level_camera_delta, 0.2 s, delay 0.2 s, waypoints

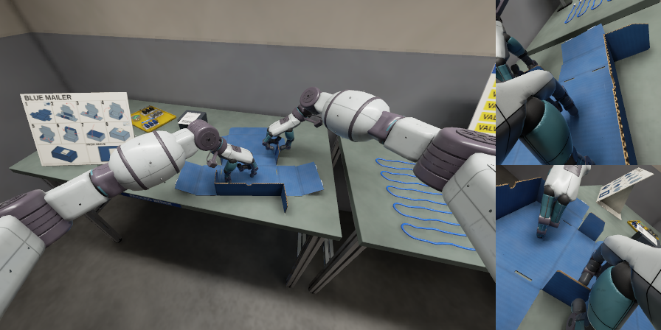R 129 537 653, -3 100 0, -100 -3 -1, 11, tips 24 36 133, 26 80 135, 8 54 93. L -26 562 510, 0 100 1, -94 0 -35, 53, tips 20 -6 153, 23 -104 154, 9 -54 91. Base. Camera 584, 0 70 72, 100 0 0

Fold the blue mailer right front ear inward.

R500503502499499500496t500502500i500495500m500500500 L498518501499499503499t501497500i499498500m500500500 B500500500
